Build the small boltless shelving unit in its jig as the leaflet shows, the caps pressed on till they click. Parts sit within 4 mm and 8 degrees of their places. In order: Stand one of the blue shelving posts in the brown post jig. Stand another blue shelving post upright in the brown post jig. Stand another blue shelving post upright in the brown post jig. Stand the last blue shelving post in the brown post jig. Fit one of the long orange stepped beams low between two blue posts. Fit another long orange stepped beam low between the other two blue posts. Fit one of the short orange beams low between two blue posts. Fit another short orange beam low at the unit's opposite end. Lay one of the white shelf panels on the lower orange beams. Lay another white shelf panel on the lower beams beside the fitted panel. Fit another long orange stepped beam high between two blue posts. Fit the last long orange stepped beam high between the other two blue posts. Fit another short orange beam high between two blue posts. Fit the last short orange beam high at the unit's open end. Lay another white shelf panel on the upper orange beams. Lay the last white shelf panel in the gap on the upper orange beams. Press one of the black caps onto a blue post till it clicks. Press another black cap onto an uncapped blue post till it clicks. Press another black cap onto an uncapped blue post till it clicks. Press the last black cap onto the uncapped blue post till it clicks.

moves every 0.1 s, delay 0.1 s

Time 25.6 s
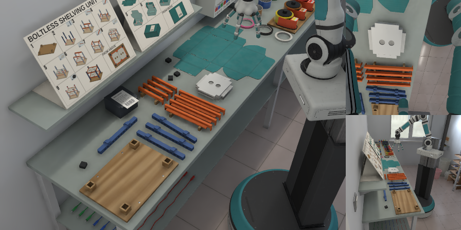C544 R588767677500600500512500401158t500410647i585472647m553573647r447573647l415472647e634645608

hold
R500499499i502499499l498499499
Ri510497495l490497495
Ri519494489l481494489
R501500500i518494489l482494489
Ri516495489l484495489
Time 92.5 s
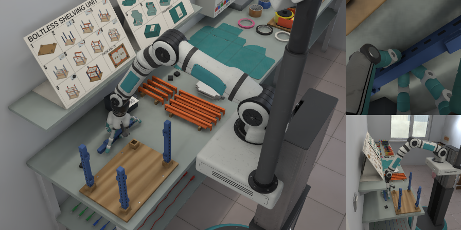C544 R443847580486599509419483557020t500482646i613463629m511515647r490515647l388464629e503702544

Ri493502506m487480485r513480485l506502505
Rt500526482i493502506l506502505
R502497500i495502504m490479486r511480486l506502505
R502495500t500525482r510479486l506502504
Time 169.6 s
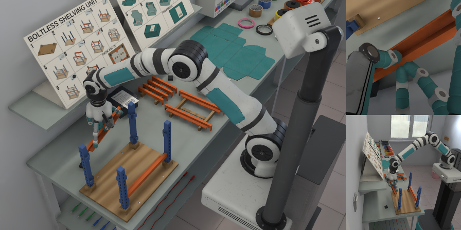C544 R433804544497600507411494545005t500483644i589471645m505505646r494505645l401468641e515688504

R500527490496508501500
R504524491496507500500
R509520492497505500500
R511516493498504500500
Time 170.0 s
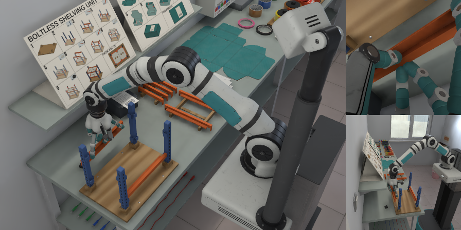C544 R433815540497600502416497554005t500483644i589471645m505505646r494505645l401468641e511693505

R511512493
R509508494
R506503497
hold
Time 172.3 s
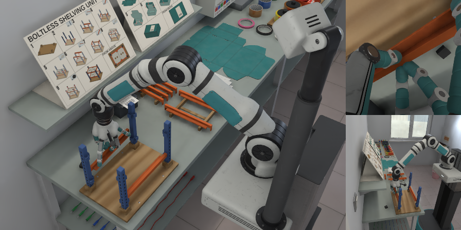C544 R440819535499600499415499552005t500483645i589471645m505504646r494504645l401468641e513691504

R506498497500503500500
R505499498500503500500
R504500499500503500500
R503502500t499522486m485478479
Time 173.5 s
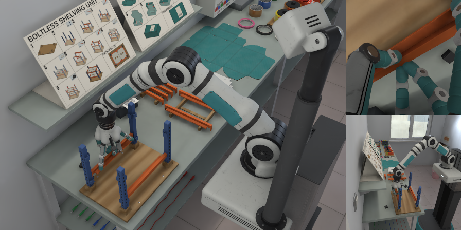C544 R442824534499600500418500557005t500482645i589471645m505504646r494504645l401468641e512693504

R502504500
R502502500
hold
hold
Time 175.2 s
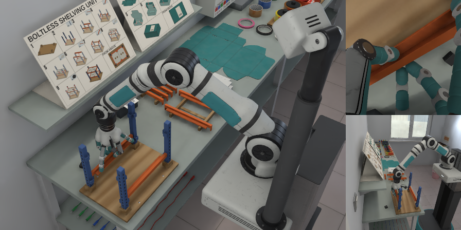C544 R442826534499600500418500557014t500477645i589471645m508508645r492508645l402468641e511694505

R501493500t500500501i504499498m501501500r499502500l497499498
R502489500i513496493m503505501r497506501l494498495
R508484500500498501500t500499501i523492484m503507501r498507502l486496488
R523477501500492501500t500503501
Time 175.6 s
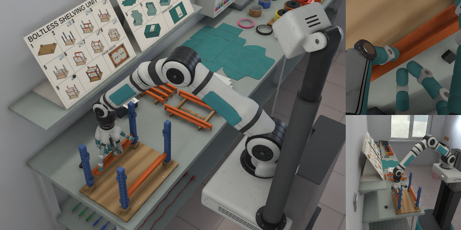C544 R443822534499600500417499556020t500477646i601468639m509511646r490512645l398467639e513690504

R539471502500486501500t500504501
R550466506499480501500t500504500
R553464510499476500500t500502499i501500500m499498499r501498499l495498495
R553464514498473499500t500501500i501500500m501500500r499500500l496498496
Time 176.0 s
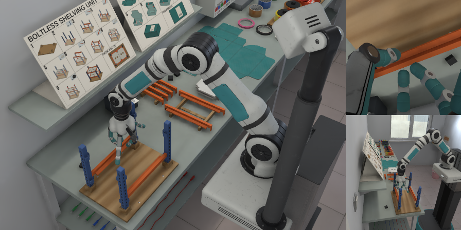C544 R459810536497600499407498536021t500481647i612463629m511515646r490515646l392465634e523679503

R550465517498472499500
R546468518498474499500m501501501
R541472516498477499500
R535478515499480499500l496499496
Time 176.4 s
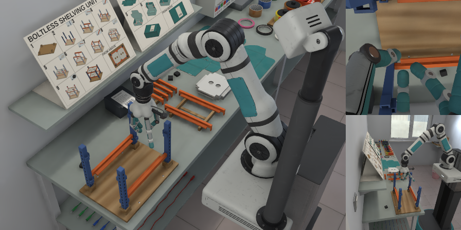C544 R481795543499600495400499494021t500481647i611464631m511515647r489515646l391464633e543665501

R530485515500482500500i502499498
R525491515500484501500
R521497517501486501500
R516504520503487501500
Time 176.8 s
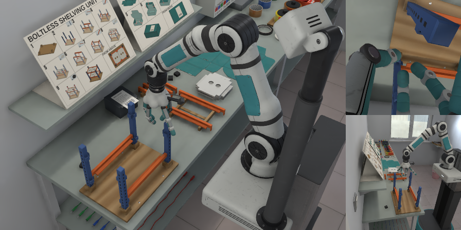C544 R491791550499600495405497470021t500481647i613463629m511515647r489515646l391465633e550662502

R511511523504488501500
R505516525504488502500
R501521528505488502500
R498527532507488502500
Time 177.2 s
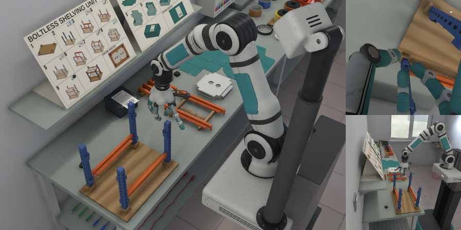C544 R494798561497600500412497453021t500481647i613463629m511515647r489515646l391465633e548665508

R495532536509487502500
R492536540510485502500
R491540543511484502500
R491542544512484501500
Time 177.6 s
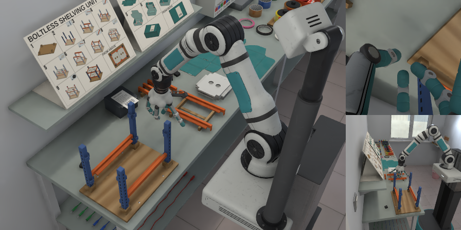C544 R491811576493599511422502437021t500481647i613463629m511515647r489515646l391465633e542672516

R491539541511485501500
R492531532509488501500
R495521522507492501500
R498509510
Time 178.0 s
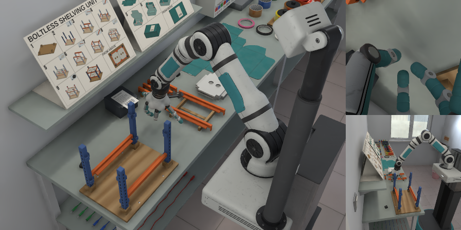C544 R486827593489597523437511423021t500481647i613463629m511515647r489515646l391465633e535687529

R500501502502499500500
hold
hold
B501498500
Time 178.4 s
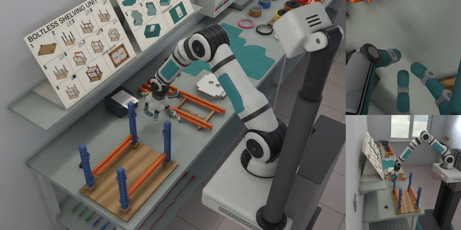C544 R486828594489596524438512422021t500481647i613463629m511515647r489515646l391465633e534688529

B505489500
B512476500
B519463500
B524453499
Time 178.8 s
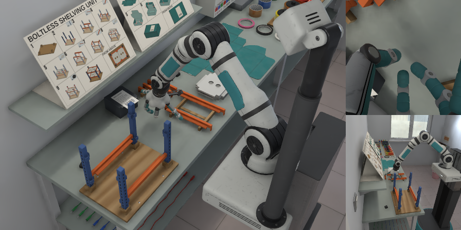C544 R488828603489596525438513422021t500481647i613463629m511515647r489515646l391465633e536688539

B526449499
B526450500
B523455500
B518465500
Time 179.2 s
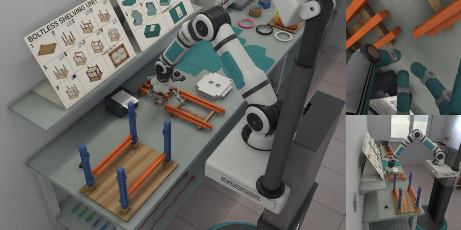C544 R491828628489596524438512422021t500481647i613463629m511515647r489515646l391465633e539688563

R501498498 B511478500
hold
hold
hold
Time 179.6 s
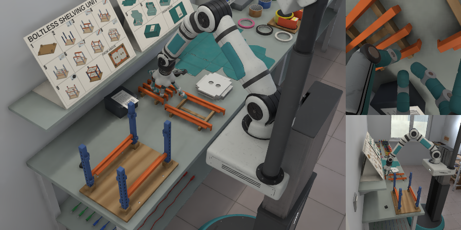C544 R493828634489596524438512422021t500481647i613463629m511515647r489515646l391465633e540688569

hold
hold
hold
hold
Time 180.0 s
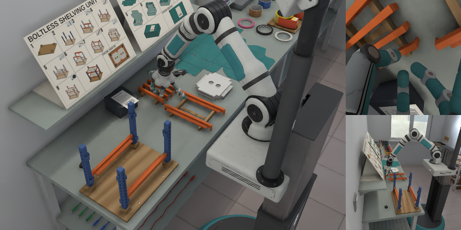C544 R492828633489596524438512423021t500481647i613463629m511515647r489515646l391465633e540688569

hold
R499500500
R490507507
R481515513
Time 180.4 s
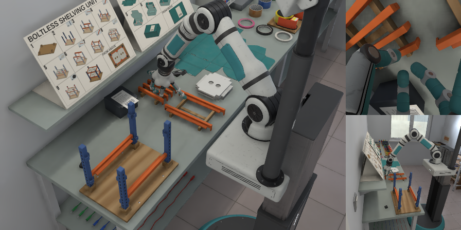C544 R491829635489596525438512423021t500481647i613463629m511515647r489515646l391465633e539690570

R478518515
R480515513
R489508507
R497501502
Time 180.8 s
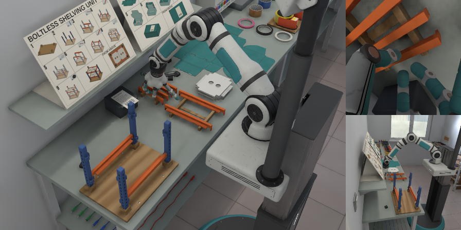C544 R482836640489596524438512422021t500481647i613463629m511515647r489515646l391465633e535698573

R501498500
hold
R501500500500500501500
R501505500
